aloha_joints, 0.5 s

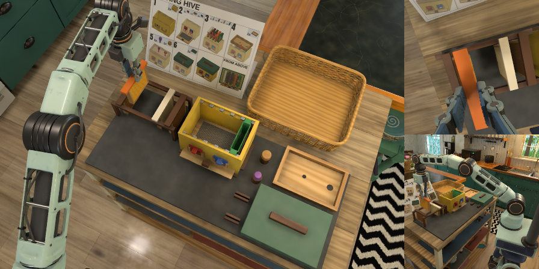R joints -3 55 -8 40 7 85 13, 697 -1 237, 0 0 -100, -27 -96 0, 21. Torso joints 443. Base. Camera 118 -334 1131, 41 8 -91, 18 -98 0
[-0.047, 0.964, -0.143, 0.704, 0.120, 1.476, 0.224, 0.15, 0.443, 0.000, 0.000, 0.000]

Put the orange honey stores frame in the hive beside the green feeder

[0.078, 0.870, -0.146, 0.729, 0.114, 1.548, 0.095, 0.00, 0.443, 0.000, 0.000, 0.000]
